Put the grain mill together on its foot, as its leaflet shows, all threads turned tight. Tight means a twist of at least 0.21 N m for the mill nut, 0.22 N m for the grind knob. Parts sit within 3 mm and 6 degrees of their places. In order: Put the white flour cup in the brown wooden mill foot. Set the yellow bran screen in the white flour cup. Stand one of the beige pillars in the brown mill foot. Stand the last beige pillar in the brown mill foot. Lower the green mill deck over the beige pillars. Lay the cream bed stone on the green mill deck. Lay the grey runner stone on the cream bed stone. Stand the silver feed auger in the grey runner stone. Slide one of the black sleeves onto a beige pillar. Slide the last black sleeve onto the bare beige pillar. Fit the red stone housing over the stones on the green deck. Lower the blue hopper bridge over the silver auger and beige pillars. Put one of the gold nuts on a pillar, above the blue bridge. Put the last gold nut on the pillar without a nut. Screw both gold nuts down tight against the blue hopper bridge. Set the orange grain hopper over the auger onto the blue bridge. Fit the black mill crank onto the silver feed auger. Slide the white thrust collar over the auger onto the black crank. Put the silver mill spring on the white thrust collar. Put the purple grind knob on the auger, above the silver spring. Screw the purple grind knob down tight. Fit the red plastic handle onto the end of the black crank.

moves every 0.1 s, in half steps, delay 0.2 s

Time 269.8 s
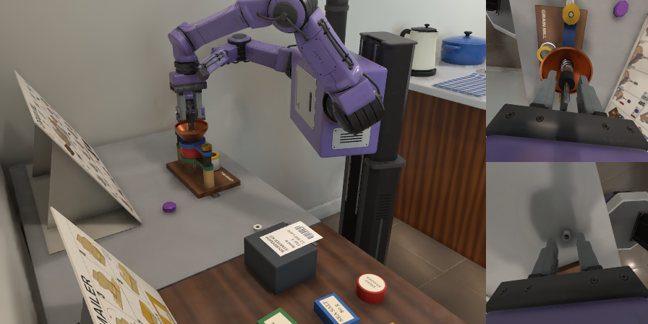C526 R453641589500600500595500530033e496572660 L461598536500600500410500456037e529520492

L537446445511534504500e543480412
L553500421516548506500
L561544410519554505500
L564574407520558502500
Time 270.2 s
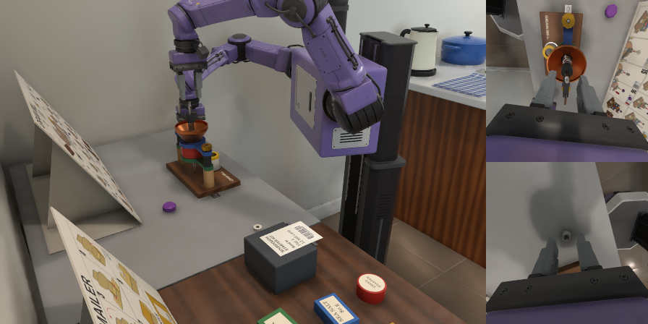C526 R453641589500600500595500530033e496572660 L463583533499600502407500463037e534516487

L566582411520558502500
L567584412520558500500
L567584412519558498500
L569584412518558497500
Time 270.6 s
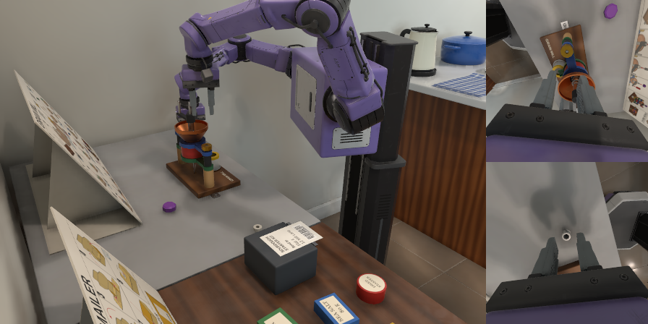C526 R453641589500600500595500530033e496572660 L473592518499599515400500494037e541519463

L568584410517558495500
L570584409518556492500
L571584408518556492500
L571584406518556490500
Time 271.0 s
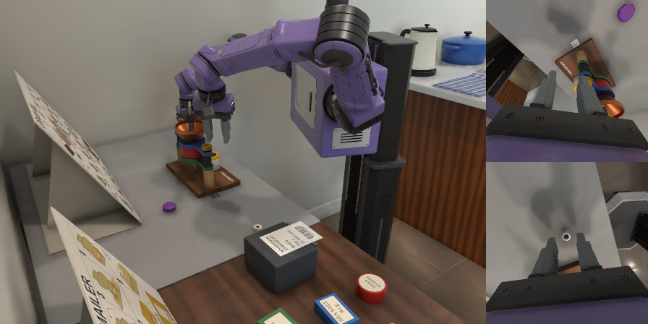C526 R453641589500600500595500530033e496572660 L484606503506597525404499527037e546531442

L572584406517558488500e538594436
L572582404514558487500e536588447
L570582404513558486500e532582458
L565576409511554484500
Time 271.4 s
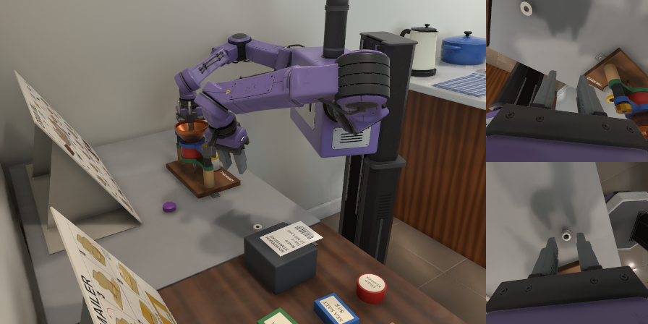C526 R453641589500600500595500530033e496572660 L496620488520593531417499556037e553546428

L558570418507546486500
L542562441504534489500
L525552463501520493500
L512536482
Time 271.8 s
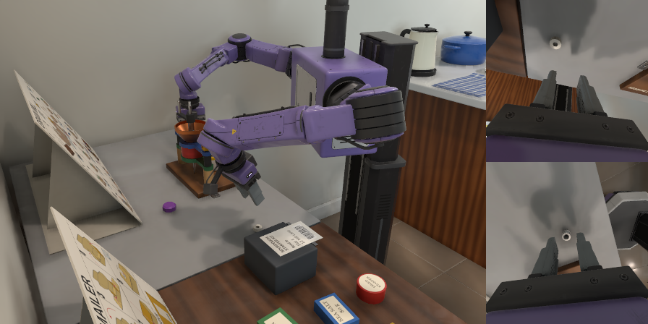C526 R453641589500600500595500530033e496572660 L507633473537588530439499579037e559559421

hold
hold
hold
hold
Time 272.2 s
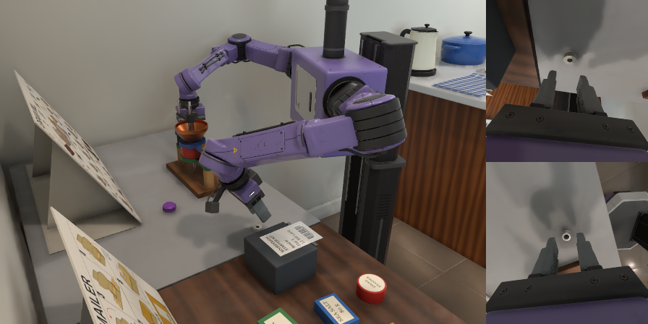C526 R453641589500600500595500530033e496572660 L510640468542586527446500584037e558562421

L500520500500502500500
L500538500
L500550500
L500544500
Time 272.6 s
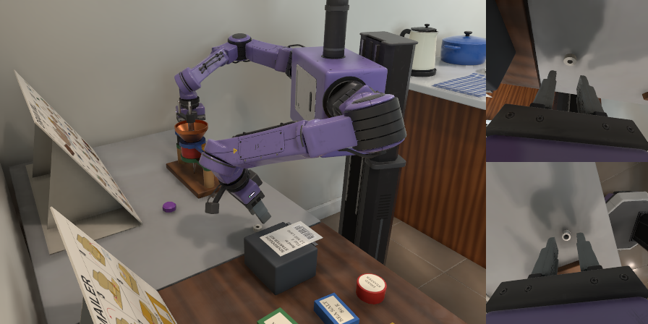C526 R453641589500600500595500530033e496572660 L510641468542587527446500584037e558562421

L500528500
L500514500
hold
L500500500501500502464
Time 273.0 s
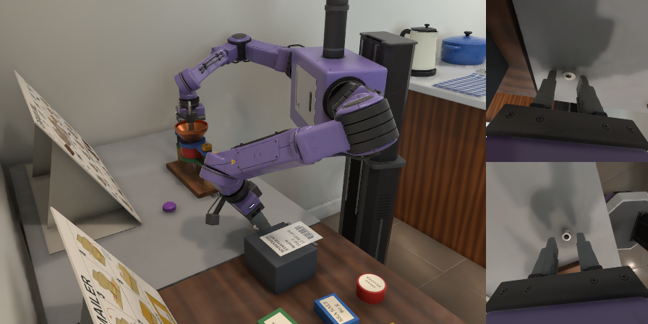C526 R453641589500600500595500530033e496572660 L510648468543586527447500585037e555563421

hold
hold
hold
hold
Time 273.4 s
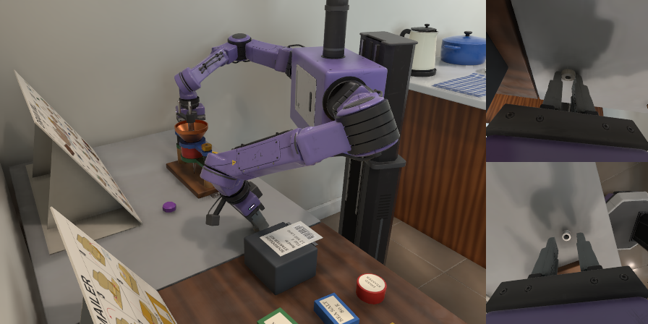C526 R453641589500600500595500530033e496572660 L510648468542587527447499585020e555563421

hold
L501474502497500499500
L497446503497498499500
L491412515497492499500
L483392527500486500500e518468505
L477378538502482499500e511458510
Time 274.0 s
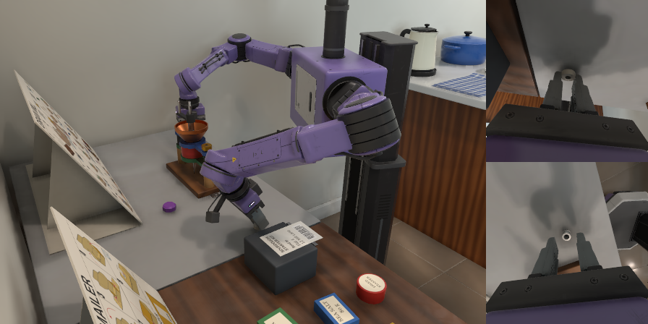C526 R453641589500600500595500530033e496572660 L510645468542587526446500584020e556562421

L473372544502478499500e505448517
L472368547501478497500e501442522
L472368547501476497500
L470366548501476497500
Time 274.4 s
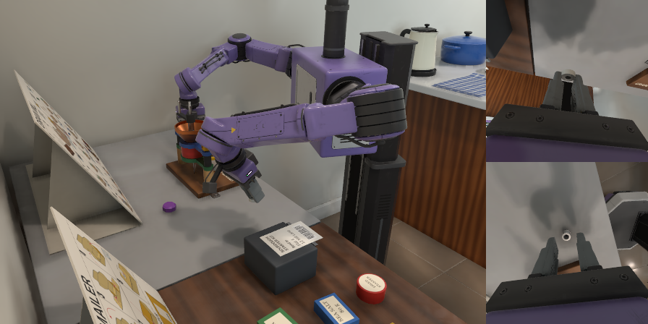C526 R453641589500600500595500530033e496572660 L507626473539587530439500579020e559556422

L470368548502476499500e495452524
L470366548502476499500e491466519
L469368550502476499500e483476516
L464376557502474499500e474468524
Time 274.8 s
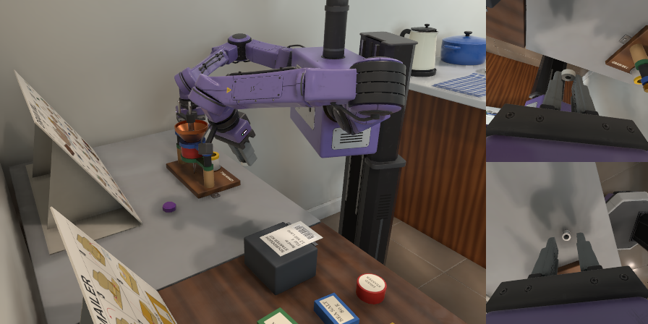C526 R453641589500600500595500530033e496572660 L502605481535587535429501570020e559546427

L454386570502472499500e465452539
L442408588502472499500e453442553
L433432603500472500500e444440563
L425460615500472500500
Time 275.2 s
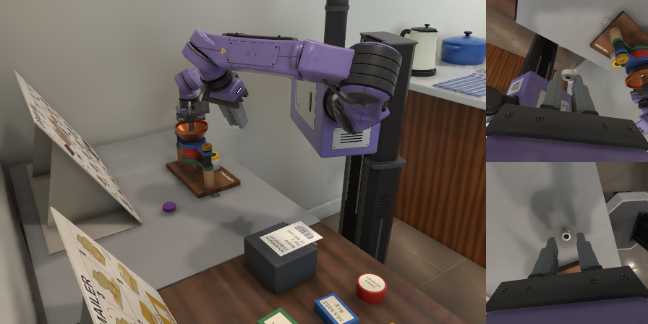C526 R453641589500600500595500530033e496572660 L496584490529587540419500559020e555541431

L421482619503472501500
L420500622503474501500
L420512622503474501500
L422522621501474502500
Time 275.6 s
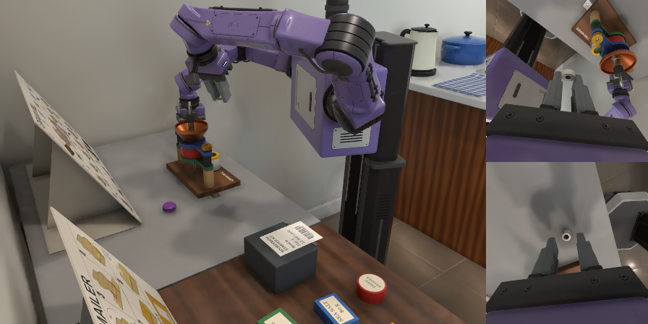C526 R453641589500600500595500530033e496572660 L485575507523587543411501546020e545531442

L423530618501474502500
L429534607501478502500
L436534595503480501500
L448530577503482501500
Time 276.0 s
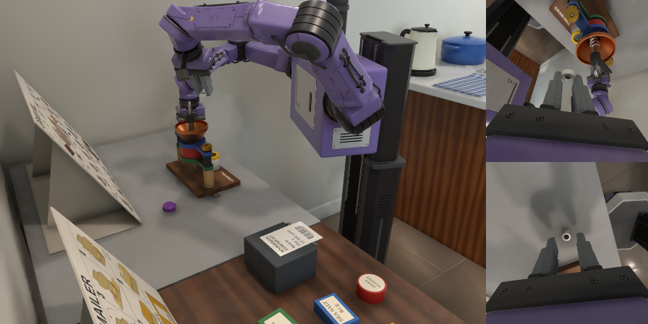C526 R453641589500600500595500530033e496572660 L472578527517587546406501533020e533527455

L462524558503486503500
L476516536
L488508518501496502500
hold
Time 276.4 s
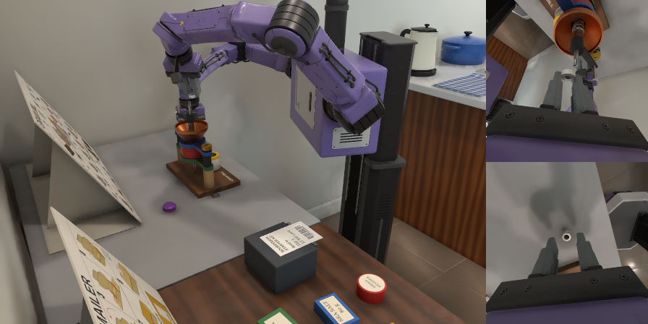C526 R453641589500600500595500530033e496572660 L463583541512587548403501523020e525528466

hold
hold
L500502489
L498504481
L498506475
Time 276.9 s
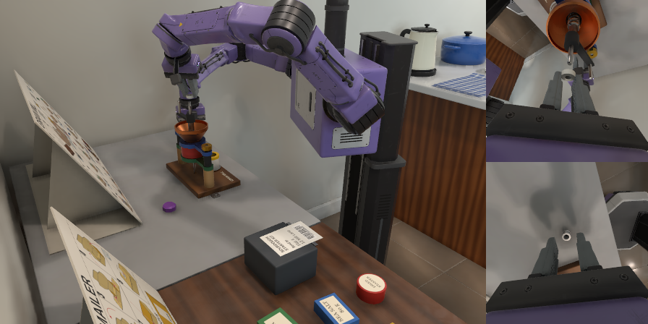C526 R453641589500600500595500530033e496572660 L461584543511587548402500521020e524528468

L499504477
L498504486
hold
hold
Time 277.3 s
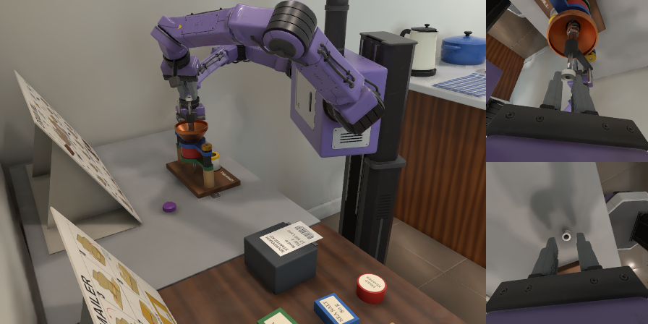C526 R453641589500600500595500530033e496572660 L461584539511587549402500521020e524528466

hold
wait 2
L502502499503500501500
L502506499
L502510499
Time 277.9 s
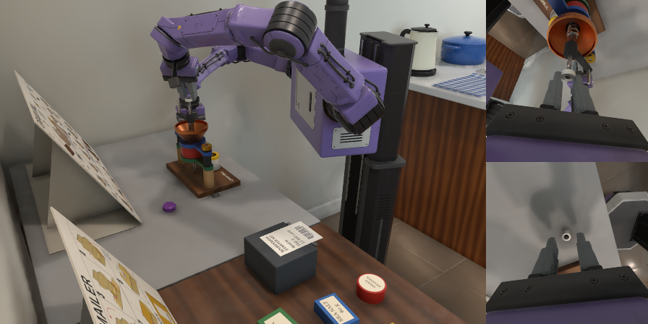C526 R453641589500600500595500530033e496572660 L461585539511587548402500521020e524529465

L500512500
L500512500
L500500500
hold
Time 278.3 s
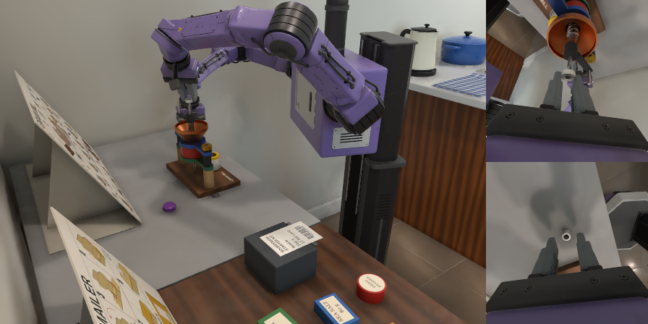C526 R453641589500600500595500530033e496572660 L461585539510586550402499521020e524529464

hold
hold
hold
hold
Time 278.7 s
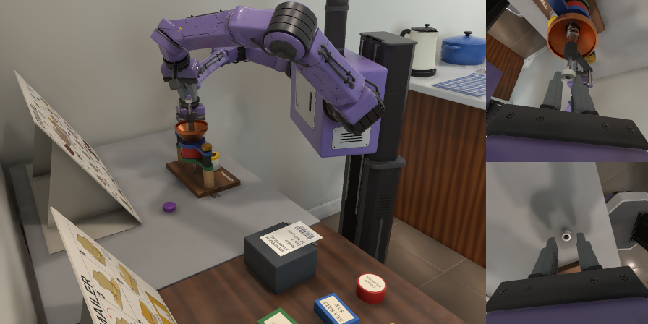C526 R453641589500600500595500530033e496572660 L461585539510586549402500521020e524529464

L497502499
L496504500
L497504499
L501504497
L504504498
L504504500
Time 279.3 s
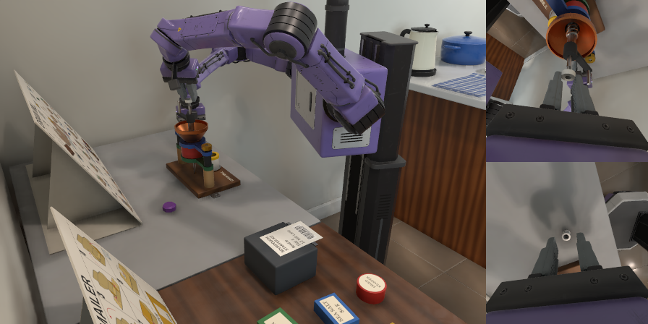C526 R453641589500600500595500530033e496572660 L461585539510586550402500521020e524529464

L503504503
L502504506
L498504505
L495504504499500498500
